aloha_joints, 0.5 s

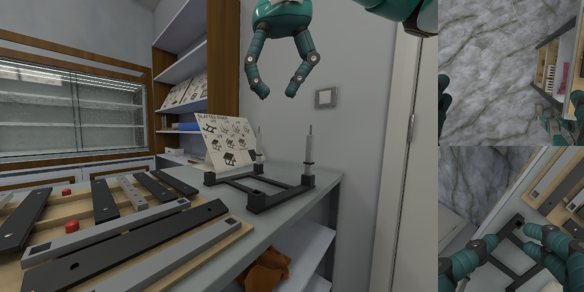R joints 112 112 -58 132 126 -103 17, 285 -327 254, 2 -1 -100, 80 59 1, 26, tips 0 -22 145, 12 21 147, -12 21 147. L joints 148 23 105 74 67 95 -155, 510 464 355, 26 0 -97, -1 -100 0, 126, tips 0 75 145, 12 -74 147, -12 -74 147. Torso joints 440. Base. Head -46 6. Camera 168 -66 183, 69 -71 -10, -72 -70 0
[2.576, 0.393, 1.834, 1.288, 1.165, 1.654, -2.705, 1.00, 0.000, 0.075, 0.145, 0.012, -0.074, 0.147, -0.012, -0.074, 0.147, 1.959, 1.952, -1.006, 2.312, 2.204, -1.806, 0.289, 0.21, 0.000, -0.022, 0.145, 0.012, 0.021, 0.147, -0.012, 0.021, 0.147, 0.440, 0.000, 0.000, 0.000, -0.800, 0.100]

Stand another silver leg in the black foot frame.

[2.575, 0.394, 1.835, 1.287, 1.166, 1.654, -2.705, 1.00, 0.000, 0.075, 0.145, 0.012, -0.074, 0.147, -0.012, -0.074, 0.147, 2.123, 1.491, -1.077, 2.296, 2.204, -1.736, 0.724, 0.21, 0.000, -0.023, 0.145, 0.012, 0.021, 0.147, -0.012, 0.021, 0.147, 0.440, 0.000, 0.000, 0.000, -0.800, 0.102]
